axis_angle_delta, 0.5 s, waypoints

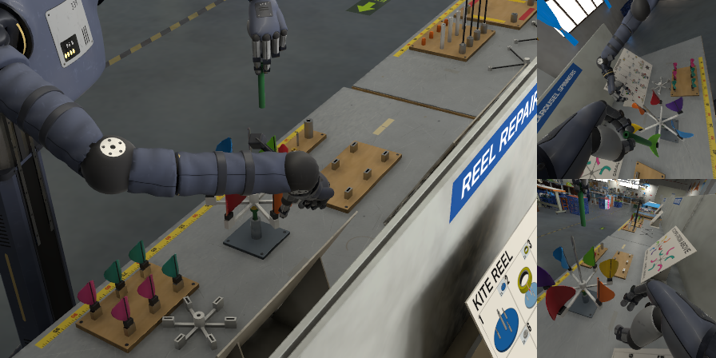R 574 -45 209, -40 14 -90, 34 94 0, 33, tips 15 23 124, 24 70 125, 6 70 125, -10 40 66, -21 39 59. L 435 203 379, 0 0 -100, -44 90 0, 6, tips 15 -37 124, 23 -59 125, 6 -56 125, -10 -42 59, -22 -41 53. Base. Camera 983 -1290 1139, -29 78 -55, 95 31 -5

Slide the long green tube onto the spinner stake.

right position: 0.0 0.0 0.0; gripper: 3.3; thumb: 0.0 0.0 0.0; index: 0.0 0.0 0.1; middle: 0.0 0.0 0.1; ring: 0.0 0.0 0.1; little: 0.0 0.0 0.0
left position: 0.5 -9.7 2.8; rotation: -0.01 -0.03 1.00 3.2; gripper: 0.0; thumb: 0.0 -0.5 -0.1; index: 0.0 0.3 -0.1; middle: 0.0 0.2 -0.1; ring: 0.0 0.0 0.0; little: 0.1 0.0 0.0
base: 0.0 0.0 0.0
